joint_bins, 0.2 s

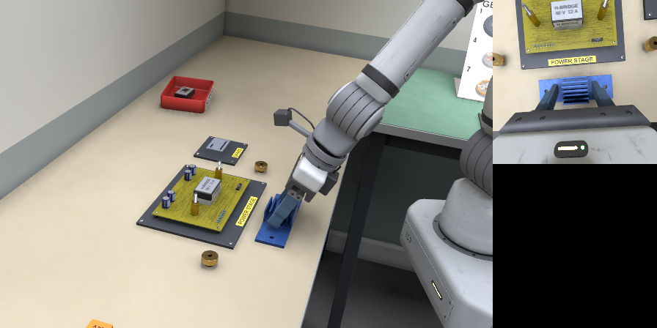R joints -14 6 139 -42 20 71, 459 46 25, 38 -14 -91, -34 -94 0, 65. Torso joints 366. Base. Camera 620 831 540, -10 -87 -48, -99 6 9

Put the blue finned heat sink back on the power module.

128 129 128 127 128 129 150 128 128 128 128
